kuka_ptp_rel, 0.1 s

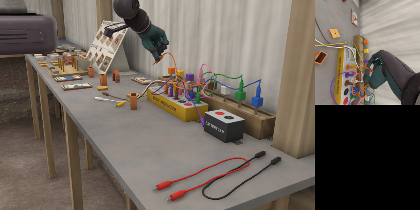R joints -11 42 0 125 -16 -36 -37, 516 107 172, 43 -25 -87, 57 82 5, 0, tips 18 36 106, 19 56 108, 7 45 62, -10 43 56, -22 42 51. Torso joints 869. Base. Camera 28 -824 352, 43 85 -31, 89 -45 1

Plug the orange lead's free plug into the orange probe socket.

PTP_REL {A1 -4.82, A2 2.34, A3 -1.97, A4 -2.01, A5 6.74, A6 -3.27, A7 -4.42}
SET_index({index_x 0.2, index_y 0.0, index_z -1.0})
